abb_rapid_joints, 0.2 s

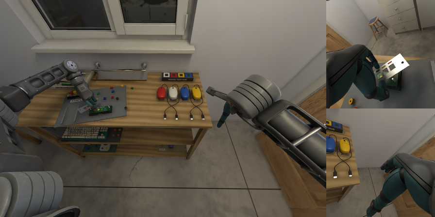R joints 97 15 -84 90 -119 88 -106, 578 39 236, 0 0 -100, 100 0 0, 96, tips 15 -12 123, 21 106 124, 4 106 125, -13 107 122. L joints 105 98 -116 68 124 -102 -126, 281 663 61, -1 -4 -100, 10 99 -4, 21, tips 17 -21 107, 17 -71 108, 6 -44 64, -10 -42 57. Torso joints 388. Camera 216 49 625, 46 40 -80, 66 -76 0
T_ROB_R: MoveAbsJ [96.6,15.5,-84.1,90.5,-119.2,87.6,-106.0], vmax, fine, tool0;
T_ROB_R: g_MoveTo 96.0;
T_ROB_R: Set_thumb [14.9,-12.0,123.1];
T_ROB_R: Set_index [21.1,105.6,124.2];
T_ROB_R: Set_middle [3.9,106.3,125.3];
T_ROB_R: Set_ring [-12.5,106.7,121.6];
T_ROB_L: MoveAbsJ [104.6,98.1,-116.5,67.9,124.1,-101.8,-125.5], vmax, fine, tool0;
T_ROB_L: g_MoveTo 21.3;
T_ROB_L: Set_thumb [16.9,-21.5,106.5];
T_ROB_L: Set_index [17.0,-71.1,108.2];
T_ROB_L: Set_middle [6.3,-44.5,64.3];
T_ROB_L: Set_ring [-9.8,-42.2,57.1];
Set_torso [387.9];

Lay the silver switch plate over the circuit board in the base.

T_ROB_L: MoveAbsJ [103.1,93.6,-116.6,69.9,122.0,-104.8,-134.8], vmax, fine, tool0;
T_ROB_L: g_MoveTo 6.2;
T_ROB_L: Set_thumb [16.4,-24.4,105.2];
T_ROB_L: Set_index [17.8,-65.8,106.5];
T_ROB_L: Set_middle [6.3,-44.6,64.4];
T_ROB_L: Set_ring [-9.8,-41.4,57.8];
